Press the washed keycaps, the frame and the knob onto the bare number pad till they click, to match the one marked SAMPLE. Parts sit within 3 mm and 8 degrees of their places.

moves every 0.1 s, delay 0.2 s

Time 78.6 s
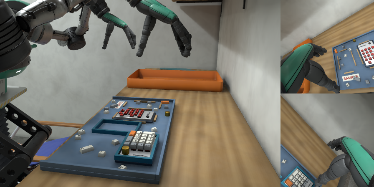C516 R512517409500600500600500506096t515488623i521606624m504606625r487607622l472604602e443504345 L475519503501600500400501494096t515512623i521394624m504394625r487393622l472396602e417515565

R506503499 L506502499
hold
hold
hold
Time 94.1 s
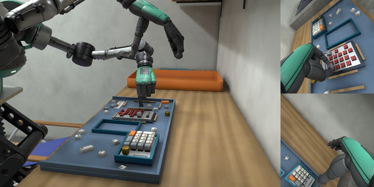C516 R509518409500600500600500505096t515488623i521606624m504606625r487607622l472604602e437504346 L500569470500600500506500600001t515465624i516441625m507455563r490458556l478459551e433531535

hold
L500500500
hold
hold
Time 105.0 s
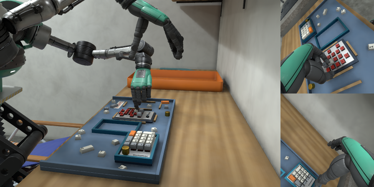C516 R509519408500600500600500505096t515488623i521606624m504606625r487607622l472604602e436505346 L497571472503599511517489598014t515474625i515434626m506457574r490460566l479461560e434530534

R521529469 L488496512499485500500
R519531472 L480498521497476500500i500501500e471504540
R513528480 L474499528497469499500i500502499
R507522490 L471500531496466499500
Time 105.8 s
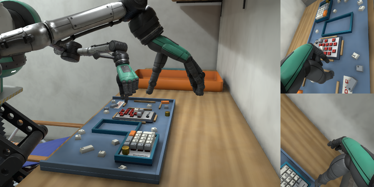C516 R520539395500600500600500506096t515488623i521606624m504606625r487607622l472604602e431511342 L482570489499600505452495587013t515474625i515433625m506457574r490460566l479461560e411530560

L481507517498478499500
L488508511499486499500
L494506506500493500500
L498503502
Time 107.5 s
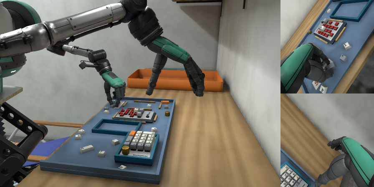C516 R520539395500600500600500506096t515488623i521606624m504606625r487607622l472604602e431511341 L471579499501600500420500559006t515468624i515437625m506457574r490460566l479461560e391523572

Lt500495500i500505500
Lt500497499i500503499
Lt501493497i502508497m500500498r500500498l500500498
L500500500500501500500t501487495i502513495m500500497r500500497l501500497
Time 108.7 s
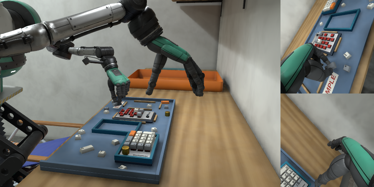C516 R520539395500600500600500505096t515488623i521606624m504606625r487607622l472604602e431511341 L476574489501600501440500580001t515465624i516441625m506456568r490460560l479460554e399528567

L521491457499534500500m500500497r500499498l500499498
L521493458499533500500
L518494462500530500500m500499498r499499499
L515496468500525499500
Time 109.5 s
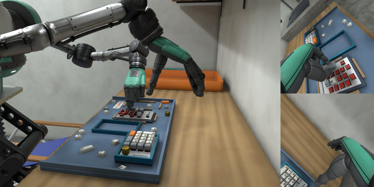C516 R520539394500600500600500506096t515488623i521606624m504606625r487607622l472604602e431511341 L491569459500600501517499599002t515465624i516441625m507455563r490458556l478459551e433533534

L500500500
L500500500500500500500
hold
L500500500
L500502500500498500500
L500505500500496500500
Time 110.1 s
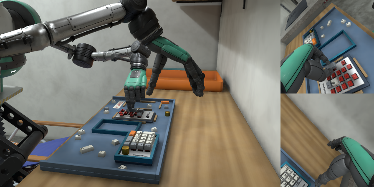C516 R520539394500600500600500506096t515488623i521606624m504606625r487607622l472604602e431511341 L492569458501600501520499598002t515465624i516441625m507455563r490458556l478458551e434533532

L500508500
L500508500500499500500t501490497i501510497e499500502
L500506500t500497499i500503499
Lt500501500i500499500
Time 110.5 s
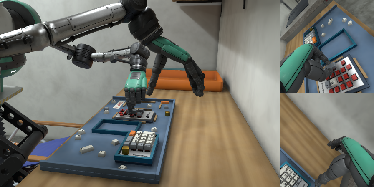C516 R520539395500600500600500506096t515488623i521606624m504606625r487607622l472604602e431511341 L492571458501600501516499599002t515465624i516441625m507455563r490458556l478458551e433534532

Lt500501500i500499500
Lt500501500i500498500
Lt500502500i499498500
Lt500506500i499494500m500500502r500501502l500501501
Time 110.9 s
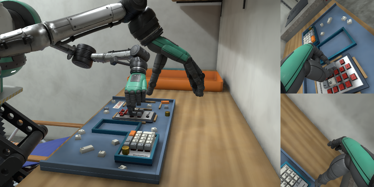C516 R520539395500600500600500506096t515488623i521606624m504606625r487607622l472604602e431511341 L492573458501600501516499599005t515467624i516439626m507455563r490458556l478458551e433533533

Lt500507500m500499504r500503503
Lt500505500i500495500m500501505r500501506l500501504
Li500498500m500502507r500501504l501501503
L500498500r500500503l501501506
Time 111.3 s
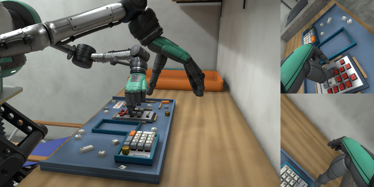C516 R520539395500600500600500506096t515488623i521606624m504606625r487607622l472604602e431511341 L492573458501600501516499599012t515472624i515434626m507455565r490459557l478459551e433533533

L500492499502500500500m500501504r500500502
L500488501505500499500r500500502l500501504
L502490507507500499500m500500502r500500502l500500502
L503495511507500499500r500500502
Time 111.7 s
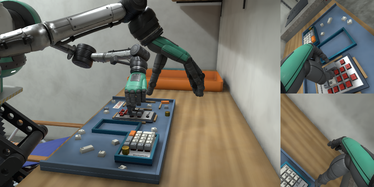C516 R520539395500600500600500506096t515488623i521606624m504606625r487607622l472604602e431511341 L492572458501600502516498599014t515474624i515432626m507457572r490460562l479461557e434533532

L503499512505500499500r500500502
L502503509503500499500
L501507504
L500510501501500500500
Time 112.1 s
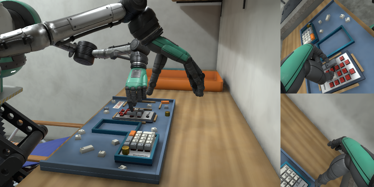C516 R520539394500600500600500506096t515488623i521606624m504606625r487607622l472604602e431511341 L493569462502599511516489598015t515474624i515432626m507457574r490460565l478461559e435530533

L500511500
L500513501
hold
L500511503i499496501
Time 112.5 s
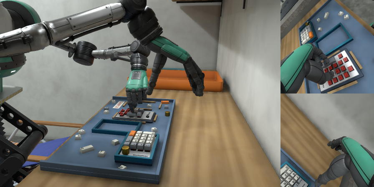C516 R520539394500600500600500506096t515488623i521606624m504606625r487607622l472604602e431511341 L493571463503599511516488598013t515474624i515435625m507457574r490460565l478461559e435530533

Li499495501
hold
L500507503t501499500i500497501
L501499503t501494499i501502500m500500499r500500499l500500499
L500494500502498500500t501489498i501508499m500500497r500500497l500500497
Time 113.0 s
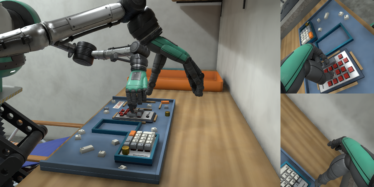C516 R520539394500600500600500506096t515488623i521606624m504606625r487607622l472604602e431511341 L493572463503599511516489598013t515474624i515435624m507457574r490460565l478461559e435531533

L498493491500495500500t501487497i502512497l501500497
L494494477499490500500t499504501i499496501m499500502r500500502l500500501
L489497461498484500500m499500502r500500502l500500502
L487499451497478500500m500500502
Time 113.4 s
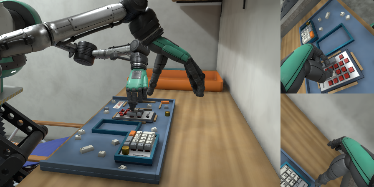C516 R520539395500600500600500506096t515488623i521606624m504606625r487607622l472604602e431511341 L493570462502599512512488599000t516465622i516442623m507457571r490460563l479461557e435530533

L486500446496476499500m500500501r500500501l500500501e502507485
L486501444496475499500
L485502444496475498500
L485504445496476498500
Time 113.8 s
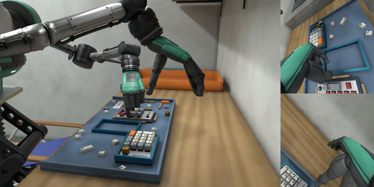C516 R520539394500600500600500506096t515488623i521606624m504606625r487607622l472604602e431511341 L489570443499600508483492598012t515472624i515434625m506457574r490460565l478461559e436533527

L487506450496478498500
L489508459497482498500
L492508472498488498500
L495507484499493499500
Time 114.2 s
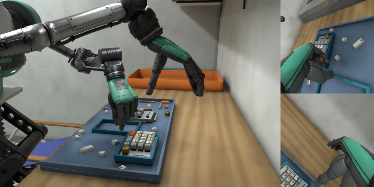C516 R520539394500600500600500506096t515488623i521606624m504606625r487607622l472604602e431511341 L483571419499600503450497587012t515473624i515433625m506457574r490460566l478461559e437537515

L498504494
L500501499500499499500
hold
hold
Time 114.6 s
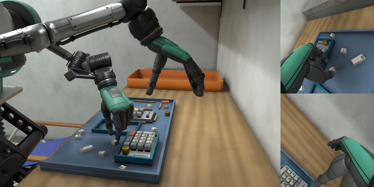C516 R520539394500600500600500506096t515488623i521606624m504606625r487607622l472604602e431511341 L481574411500600501440500580012t515473624i515433625m506457574r490460566l478461559e436540509

L499501503500496500500
L499503506499493500500
L499505505500495500500
L500506502
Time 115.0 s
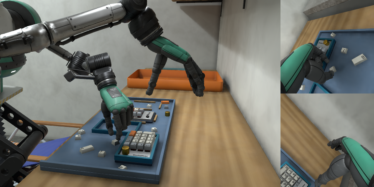C516 R520539394500600500600500506096t515488623i521606624m504606625r487607622l472604602e431511341 L481574411501600501438500578012t515473624i515433625m506457574r490460566l478461559e436540509

L500507500
L500508500t501496500i500502500
L499506500t500494500i500504500
L499504500i500504500
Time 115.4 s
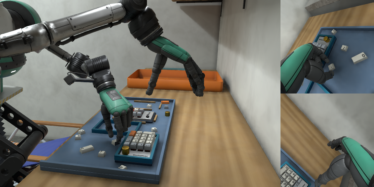C516 R520539395500600500600500506096t515488623i521606624m504606625r487607622l472604602e431511341 L481577413501600501434500575012t515473624i515433625m506457574r490460566l478461559e435541510

L500502500t500495500i500504500
L500501500t500496500i500504500
Lt500496500i500505500
Lt500499500i500501500
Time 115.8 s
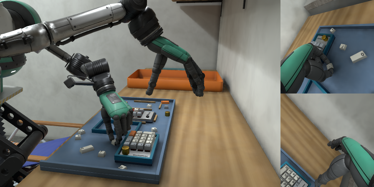C516 R520539395500600500600500506096t515488623i521606624m504606625r487607622l472604602e431511341 L481579413501600501434500576004t515467624i515437625m506457574r490460566l478461559e434542510

Lt501494498i501506498m500500499r500500499l501500499
Lt502488496i502511496m500500497r500500497l501500497
Lt502486495i503514495
L500497503500503500500i502513495m500500497r500500497l501500497
L500493507500509500500t501486495i502514495m500500497r500500497l500500498
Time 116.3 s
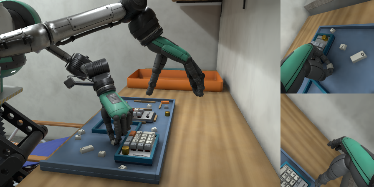C516 R520539395500600500600500506096t515488623i521606624m504606625r487607622l472604602e431511341 L481579413501600501435500576001t515465624i516440625m506457573r491460564l479461558e434542510

L501491513500517500500m500500497l500500498
L501490520500526501500i502513496m500500497r500500497l500500498
L501490527500535501500
L501491533500542501500m500500497r499500497l500499498
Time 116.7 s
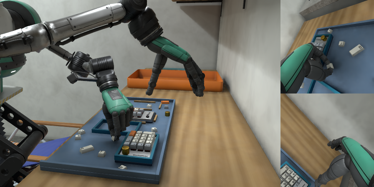C516 R520539394500600500600500506096t515488623i521606624m504606625r487607622l472604602e431511341 L481576417501600501449500586001t515464624i516440625m506456569r491460561l479461555e435540513

L502491536500547501500
L501491536499549501500t502487496i502514495m500500497r500499498l500499498
L501492537499550501500
L501493537500550501500m500499498r500498499l500499499
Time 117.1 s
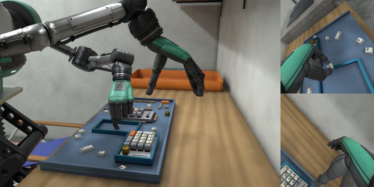C516 R520539395500600500600500506096t515488623i521606624m504606625r487607622l472604602e431511341 L481573431501600501510498599001t515464624i516440625m506456566r490460558l478460552e437535521

L500494537501551501500
L500495537501551501500e514475485
L500495537501551501500t502486495m500499499r499499499e515464489
L501495537501550500500e514458492
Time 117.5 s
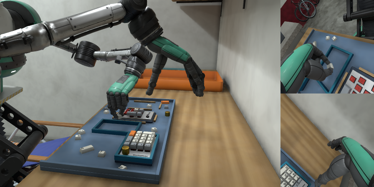C516 R520539395500600500600500505096t515488623i521606624m504606625r487607622l472604602e431511341 L481570446501600500574499567001t515464624i516440625m506455564r490458557l478459551e441529517

L501496534501546500500e510463494
L500498530501539501500e507473496
L500500522501529501500e504481497
L500501514501519501500e502486498
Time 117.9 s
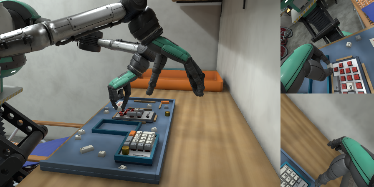C516 R520539394500600500600500505096t515488623i521606624m504606625r487607622l472604602e431511341 L481569461502600500600498504001t515464624i516440625m506454563r490458556l478458551e446514515

L500501507501509500500e501492498
L499501503501503500500
hold
L500500500
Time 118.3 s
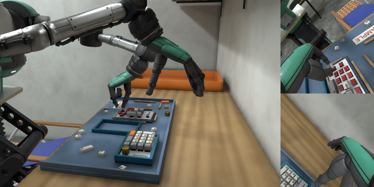C516 R520539395500600500600500506096t515488623i521606624m504606625r487607622l472604602e431511341 L481569466501600500598499481001t515464624i516440625m506454563r490458556l478458551e447508514

hold
hold
L500502500500498500500
L501506499500496500500
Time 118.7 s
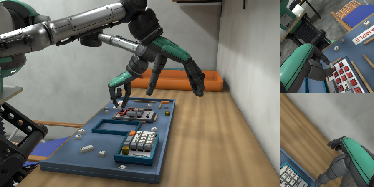C516 R520539395500600500600500506096t515488623i521606624m504606625r487607622l472604602e431511341 L481569466501600501598500480001t515464624i516440625m506454563r490458556l478458551e447508514

L501508500
L500508500t501490497i502510497r500499500
L500505500t500497499i500504499
L500502500t500501500i500499500r500501500
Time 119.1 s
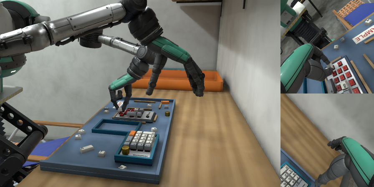C516 R520539395500600500600500506096t515488623i521606624m504606625r487607622l472604602e431511341 L481572466501600501599500484002t515464624i516440625m506454563r490458556l478458551e447509514

Lt500501500i500499500r500501500
Lt500501500i500498500
Lt500502500i499498500
Lt500507500i499494500m500500502r500500501l500501501
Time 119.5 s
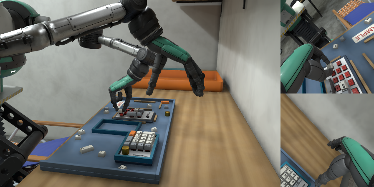C516 R520539395500600500600500506096t515488623i521606624m504606625r487607622l472604602e431511341 L481573466501600501599500484004t515466624i516438626m506454563r490458556l478458551e447510513

Lt500509500m500499504r500502503l500501504
Lt500510500m500501505r500501506l500501503
Lt500507500i500499500m500502507r500501504l501501505
L499497500500500499500t500501500r500500503l501501504
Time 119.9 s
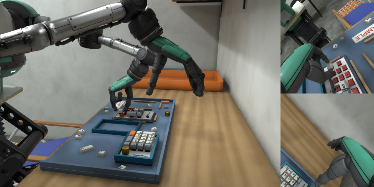C516 R520539395500600500600500506096t515488623i521606624m504606625r487607622l472604602e431511341 L481573466501600501599500484014t515473624i515433626m507454566r490460558l478460554e447510513

L499491500499500497500t500498500m500501505r500500502l501501504
L502489499499500495500r500500502l500500502
L507491497499500493500r500500502l500500502
L510496496499500493500m500500501r500500502
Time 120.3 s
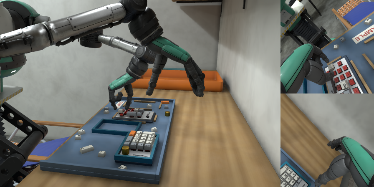C516 R520539394500600500600500506096t515488623i521606624m504606625r487607622l472604602e431511341 L482570466504600500599496484016t515475624i515432626m507457573r490460563l479461558e447509515

L510500496499500495500r500500502
L507504497499500497500
L503508499
L500510500
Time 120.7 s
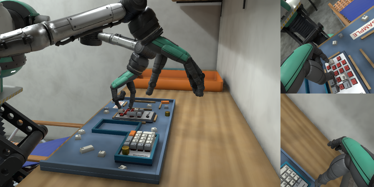C516 R520539394500600500600500506096t515488623i521606624m504606625r487607622l472604602e431511341 L486569464512599499598488484015t515474624i515432626m507457574r490460565l478461560e447507515

L499511500
L500513500
hold
Li500496501
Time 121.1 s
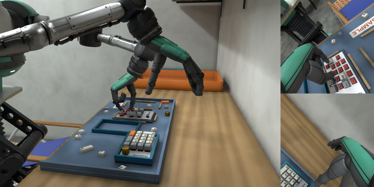C516 R520539395500600500600500506096t515488623i521606624m504606625r487607622l472604602e431511341 L485571464512599499598487484013t515474624i515435625m507457574r490460566l478461560e447509515

hold
Li499495502
L502506501t500498500i500497501
L502498501t500494499i500502500m500500499r500500499l501500499e501494503
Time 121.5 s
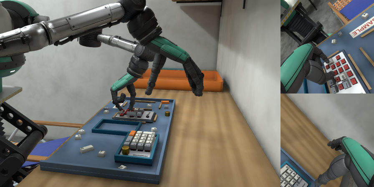C516 R520539394500600500600500506096t515488623i521606624m504606625r487607622l472604602e431511341 L485571464512599499598488484013t515474624i516435624m507457574r490460566l478461560e447509514

L500493502500497499500t501488497i501508498m500500497r500500497l501500497
L495493504500491500500t501487497i501512497
L487495509500482502500t500505501i499496501m499500502r500500501l500500501
L479498515500471504500m499500502l500500502
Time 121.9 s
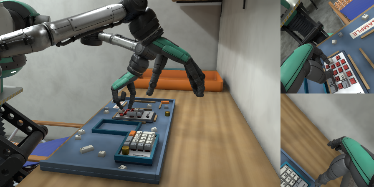C516 R520539394500600500600500506096t515488623i521606624m504606625r487607622l472604602e431511341 L486570465513599500598488487003t516466622i516439623m507457572r490460564l479461558e447507515

L474500520499462505500m500500502e484505551
L472503522498458505500r500500501e477505558
L472505521497460505500m500500501e471506557
L475506519497464504500e469506550
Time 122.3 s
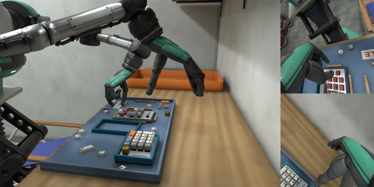C516 R520539394500600500600500506096t515488623i521606624m504606625r487607622l472604602e431511341 L476570471507600503594492532012t515473624i515434625m506457574r490460565l479461559e443509530

L481507514498472503500e473504537
L487508509498482502500
L493507505499491502500
L498504502499497501500
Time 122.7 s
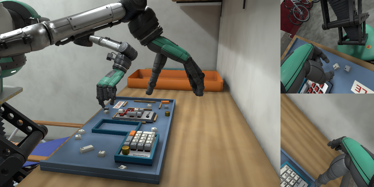C516 R520539395500600500600500506096t515488623i521606624m504606625r487607622l472604602e431511341 L466573478502600502570498572013t515474624i515433625m506457574r490460566l479461560e431511551

hold
hold
hold
L499504500
L500508500
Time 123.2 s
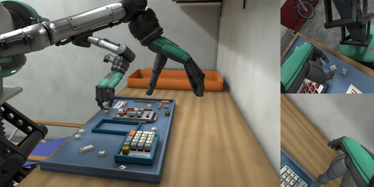C516 R520539394500600500600500506096t515488623i521606624m504606625r487607622l472604602e431511341 L466574479501600500566499575013t515474624i515433625m506457574r490460566l479461560e428512554

L500510500
L500509500t500498500i500501500
L500507500t500495500i500503500
L500504500
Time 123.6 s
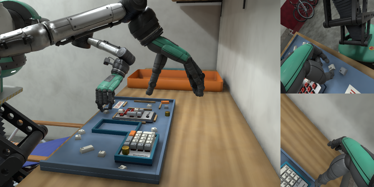C516 R520539395500600500600500506096t515488623i521606624m504606625r487607622l472604602e431511341 L465577479500600500566499575013t515474624i515433625m506457574r490460566l479461560e428513553

Lt500496500i500504500
Lt499497500i500504500
Lt499497500
Lt500497500i501504500
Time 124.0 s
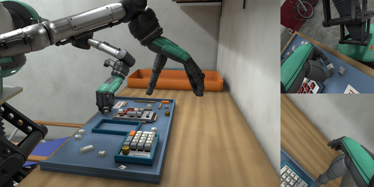C516 R520539395500600500600500506096t515488623i521606624m504606625r487607622l472604602e431511341 L465579479501600500566499575006t515468624i515437625m506457574r490460566l479461560e428514553

Lt500496500i500504500
Lt501500500i500501500
Lt501494498i501505498m500500499r500500499l500500499
L501496500500499500500t501489496i502510496m500500497r500500497l500500497
L504492499500497500500t501486495i502513495l501500497
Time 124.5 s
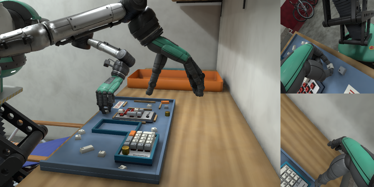C516 R520539395500600500600500506096t515488623i521606624m504606625r487607622l472604602e431511341 L465579479501600500566499575003t515466625i515439626m506457574r490460566l479461560e428514553

L511488498500493500500m500500497r500500497
L518486496500488500500m500500497r500500497l501499498
L527484493500482500500m500500497l500500498e505492497
L534484492500477500500m500500497r500500497l500500498e506491495
